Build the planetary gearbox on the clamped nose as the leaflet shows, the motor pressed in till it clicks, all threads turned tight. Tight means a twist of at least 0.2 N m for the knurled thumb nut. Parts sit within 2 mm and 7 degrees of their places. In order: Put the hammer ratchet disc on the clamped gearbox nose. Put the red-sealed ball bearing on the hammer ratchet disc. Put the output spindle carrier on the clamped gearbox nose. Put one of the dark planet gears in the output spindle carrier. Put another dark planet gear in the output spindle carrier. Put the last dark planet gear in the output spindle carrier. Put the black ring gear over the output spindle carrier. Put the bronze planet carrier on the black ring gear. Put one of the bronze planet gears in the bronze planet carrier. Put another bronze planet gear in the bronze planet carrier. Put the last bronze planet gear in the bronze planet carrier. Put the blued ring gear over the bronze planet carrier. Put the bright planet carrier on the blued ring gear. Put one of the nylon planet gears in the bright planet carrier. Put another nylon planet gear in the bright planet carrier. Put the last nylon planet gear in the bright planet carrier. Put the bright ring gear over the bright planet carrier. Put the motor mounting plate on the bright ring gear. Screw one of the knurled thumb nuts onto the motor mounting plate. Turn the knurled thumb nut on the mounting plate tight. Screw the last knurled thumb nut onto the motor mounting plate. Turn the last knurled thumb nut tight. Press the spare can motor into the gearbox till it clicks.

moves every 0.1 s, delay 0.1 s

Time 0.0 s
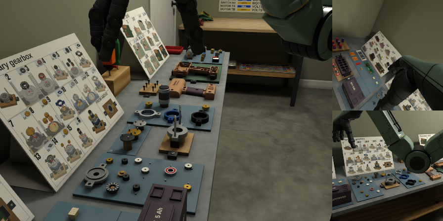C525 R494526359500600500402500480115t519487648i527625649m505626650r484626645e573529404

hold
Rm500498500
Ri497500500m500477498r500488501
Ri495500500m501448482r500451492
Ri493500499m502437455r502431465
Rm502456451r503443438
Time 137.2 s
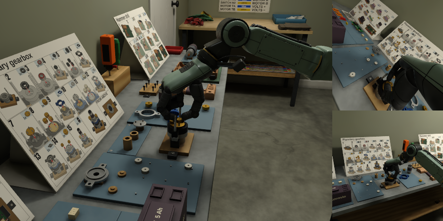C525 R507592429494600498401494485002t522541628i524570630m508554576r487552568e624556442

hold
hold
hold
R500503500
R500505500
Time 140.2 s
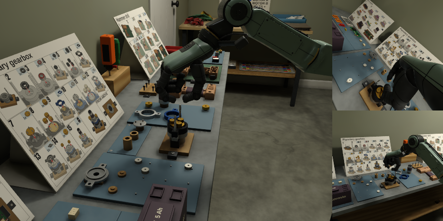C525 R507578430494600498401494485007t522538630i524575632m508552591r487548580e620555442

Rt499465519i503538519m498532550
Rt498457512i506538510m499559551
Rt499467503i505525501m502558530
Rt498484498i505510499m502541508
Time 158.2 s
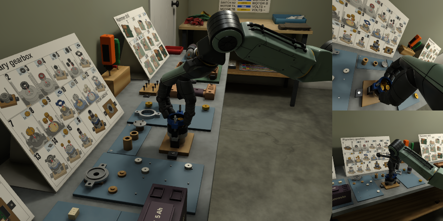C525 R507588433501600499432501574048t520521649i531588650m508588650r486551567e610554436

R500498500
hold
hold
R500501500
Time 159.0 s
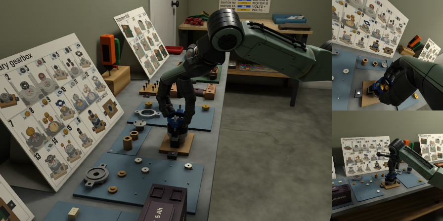C525 R507588433501600499432501574048t520521649i531588650m508588650r486551567e610554437

hold
hold
R499499500
R498498500
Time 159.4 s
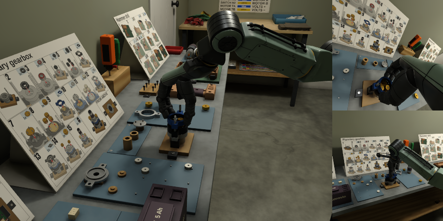C525 R507589433501600499432501574048t520521649i531588650m508588650r486551567e610554437

R499498499
hold
R500499500
R501499500
hold
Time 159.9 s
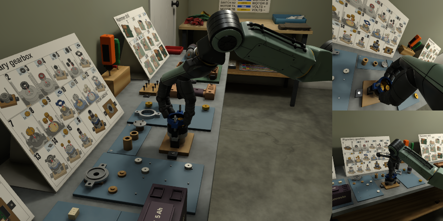C525 R507588433501600499432501574048t520521649i531588650m508588650r486551567e610554437

R500500501
hold
R500500501
R499499501
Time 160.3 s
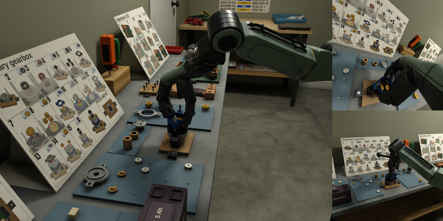C525 R507588433501600499432501573048t520521649i531588650m508588650r486551567e610554437

hold
R498499500
R498500499
R499500499t502517497m500493498
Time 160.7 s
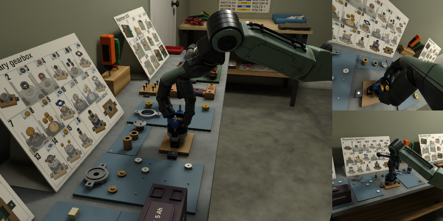C525 R507588433501600499432501574048t519521649i531588650m508588650r486551567e610554436

R500501500
hold
hold
hold
R499499500
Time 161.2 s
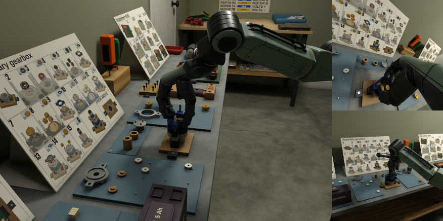C525 R507589433501600499432501573048t520521649i531588650m508588650r486551567e610554437

R498498499
hold
R499498499
R500499499
R501499499
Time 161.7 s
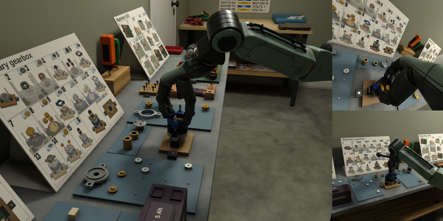C525 R507588433501600499432501574048t520521649i531588650m508588650r486551567e610554436

R501499500
R501499501
R501500502
R499500502
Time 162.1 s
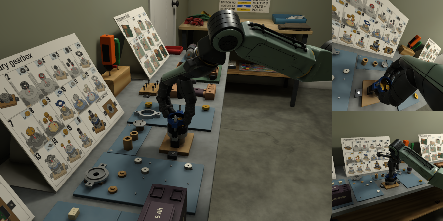C525 R507588433501600499432501573048t520521649i531588650m508588650r486551567e610554437

hold
R498499501
R498499500
R498499499500500500500
R499500499
hold
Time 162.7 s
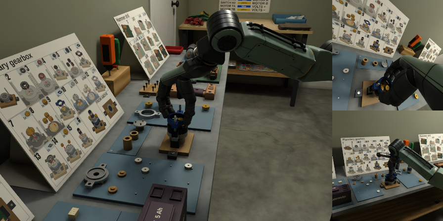C525 R507589433501600499432502573048t520521649i531588650m508588650r486551567e610554437

R500500500
R500500500
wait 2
R500496500
R500493500
hold
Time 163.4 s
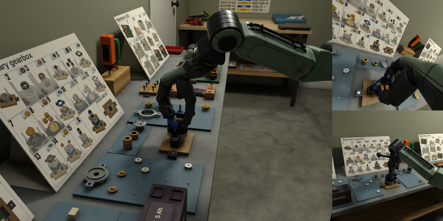C525 R507588433501600499432502573048t520521649i531588650m508588650r486551567e610554437

hold
R500499500
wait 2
R500501500
R501502500
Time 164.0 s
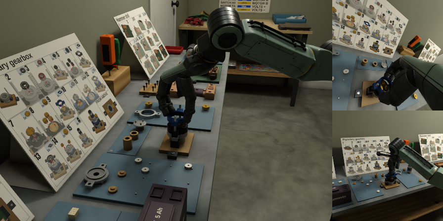C525 R507587433501600499432502573048t520521649i531588650m508588650r486551567e609554436

R501503500
R500504500
hold
hold
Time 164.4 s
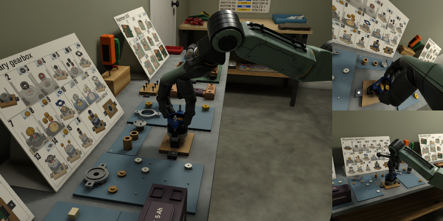C525 R507589433501600499432502573048t520521649i531588650m508588650r486551567e610554437

hold
R500499499
R499498499
hold
R500499499
R501499499
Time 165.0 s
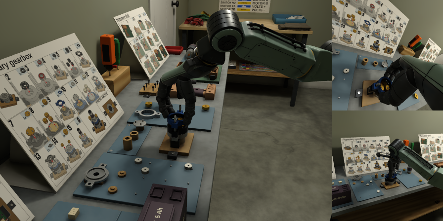C525 R507588433501600499432502573048t520521649i531588650m508588650r486551567e610554436

hold
R501500500
R501500501
hold
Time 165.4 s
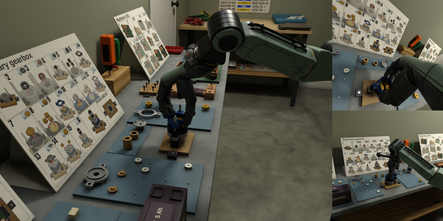C525 R507588433501600499432502573048t520521649i531588650m508588650r486551567e610554437

R500499501
R499499501
hold
R499500499
hold
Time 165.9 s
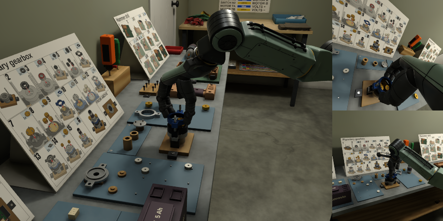C525 R507588433501600499432502573048t520521649i531588650m508588650r486551567e610554437

R500500499
R501501500
hold
hold
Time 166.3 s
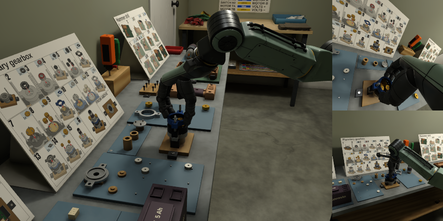C525 R507589433501600499432502573048t520521649i531588650m508588650r486551567e610554437

R500499500
hold
R500500500
R500504500
R500507500
hold
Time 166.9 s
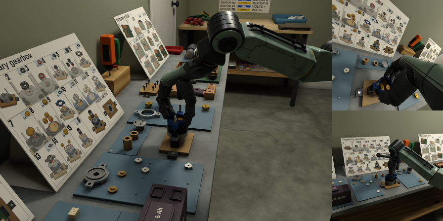C525 R507590433501600499432502573048t520521649i531588650m508588650r486551567e610554437

R500501500
hold
hold
Rt500513498i499494499m500494498
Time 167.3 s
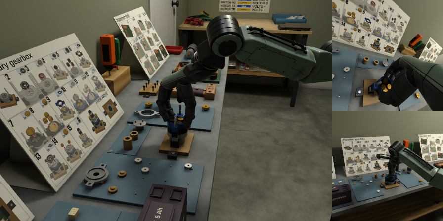C525 R507591433501600499432502573048t520521649i531588650m508588650r486551567e610554437

Rt500504500i500498500m500498500
Rt500499500i500501500m500501500
hold
Ri500501500m500501500
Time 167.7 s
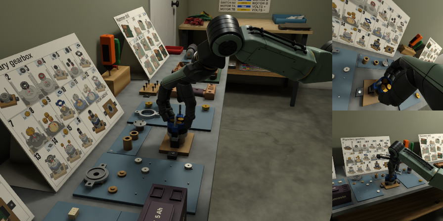C525 R507591433501600499432502573051t520519649i531590650m508590650r486551567e610554437

Rt500499500i500501500m500501500
Rt500497500i500503500m500503500
Rt500495500i500506500m500506500r500499504
Rt500497500r500499506
Rt499500500r501499506
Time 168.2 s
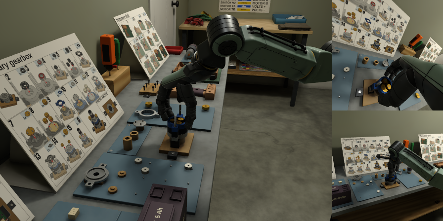C525 R507591433501600499432502573061t520515649i531595650m508595650r486550571e610554437

R500498500t500501500r501499506
R500488500r500499506
R500478500i499500500r500499505
R500475500r500499503
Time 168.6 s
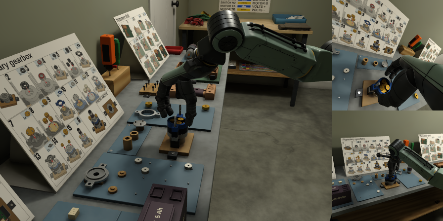C525 R507586433501600499432501573061t520516649i531596650m508596650r486549578e609554436

R500478500
R500488500
R500496500
hold
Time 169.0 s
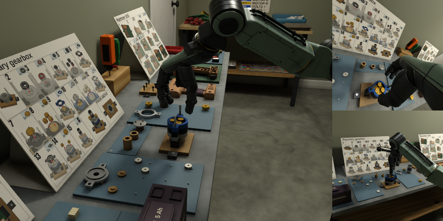C525 R507580433501600499432501573061t520516649i530596650m508596650r487548580e607553436

R500500500
hold
Rt499497500i499504500m500494498
Rt499488501i496514501m499475485
Rt500479500i494519500m499461463
Rt501477498i493522498m500467453
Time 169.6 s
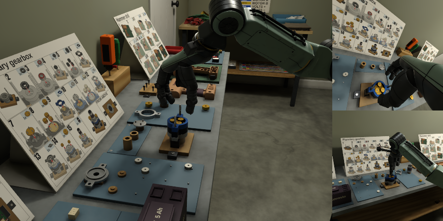C525 R507580433501600499432502573065t519508650i528606651m507577640r487548580e607553436

Rt500483497i493515497m501484463
Rt500491498m501498481
Rm501499490
Rm500500495
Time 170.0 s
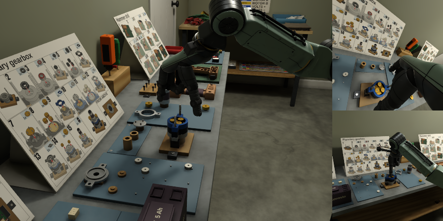C525 R507580433501600499432502573081t519487647i520622649m508553594r487548580e607553436

hold
Rm500500499
hold
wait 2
R495492504500495500500t500508502i500497501
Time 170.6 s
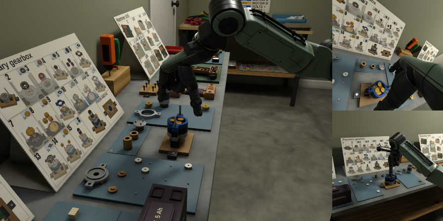C525 R507580433501600499432502573081t519487647i520622649m508553590r487548580e607553436

R490485507500490500500t500512502i500494501
R487487510500486500500t500513501i500491500
R485495512500484500500t500512500i500490500
R485501512500483501500t500510500i500491500
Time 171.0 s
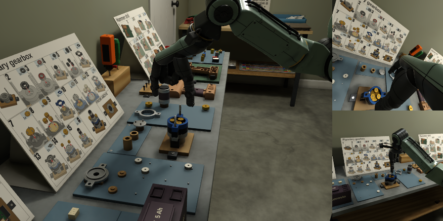C525 R502575437502600499419502558061t520502649i520611650m508552590r487548580e605553438

R485504512500483501500t500509499i500491500
R485506512500483501500t500509494i500490494
R484508512500483501500t501510487i500490490
R484509512499483501500t501509484i501492486
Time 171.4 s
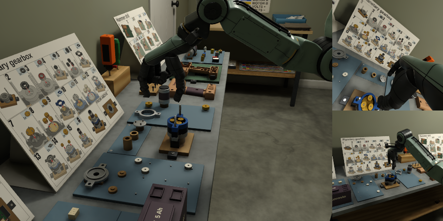C525 R495578442501600500406501535040t520516642i520597644m508552590r487548580e603552441

R484511512499484501500i501497492
R484512512500484501500t501504492i501497492
R485514512500483501500t501504496i500500501
R485517511500483501500t501506497i500497502m500500498r500500498
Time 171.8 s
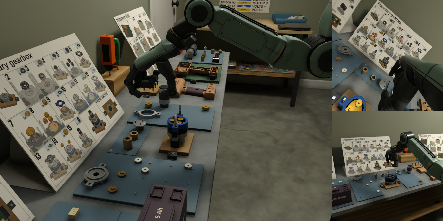C525 R488583448501600500401501510030t522523629i521592634m508552590r487548580e599551444

R484520511500483501500t500500499i501498496m500500499r500500501
R484525512500483501500t500500502i501496497r500500499
R485529512500484501500t500503502i501495498m500500497r500501497
R490530508499489501500t500499500i500501498m500500501r500500501
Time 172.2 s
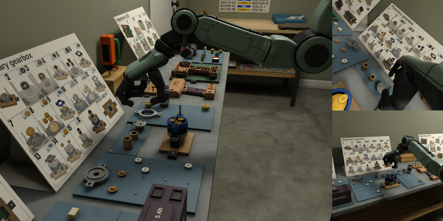C525 R481594453501600500401501484026t522525630i522588633m508553588r487549578e593549448

R495526504499494501500t500499500i500501499m500500501r500500501
R499516501t500502499i500498499m500500499r500500499
R500505500t500498499i500501499m500500501r500500501
hold
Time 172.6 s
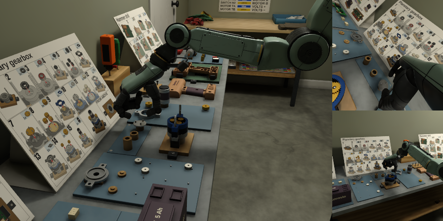C525 R479601454500600500402500479025t522526629i522587631m508552588r487549578e592548450

Rt500497500
R500502500
R500507500
R500512499
